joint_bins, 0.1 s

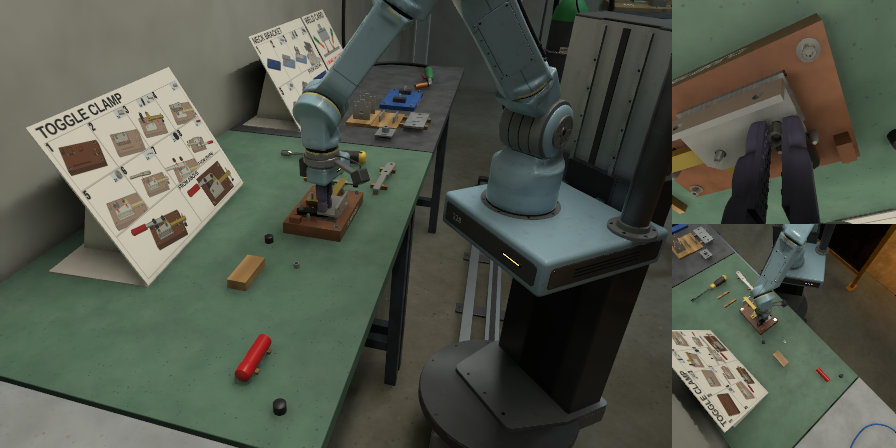R joints -17 37 -34 118 24 43 -2, 494 -70 904, -2 1 -100, 77 64 -1, 9. Torso joints 523. Base. Camera 823 767 1363, -34 -80 -49, -92 39 1

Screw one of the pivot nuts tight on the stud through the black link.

119 133 115 127 136 136 162 1 128 128 128 128
